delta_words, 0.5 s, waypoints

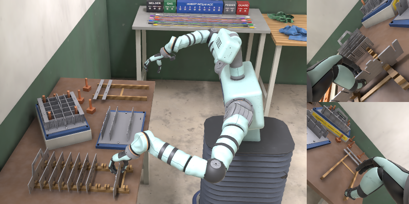R -2 937 1878, -14 99 1, -99 -14 7, 52, tips 13 7 105, 18 72 105, 3 72 105. L -144 1046 1157, -9 100 0, 100 9 -2, 14, tips 13 -26 104, 18 -53 105, 3 -52 106. Base. Camera 1105, 0 52 85, 100 0 0

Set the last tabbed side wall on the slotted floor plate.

R right 0 close 1t500500500i500500500m500500500 L right 0 close 13t500493501i500507500m500509500 B500500500
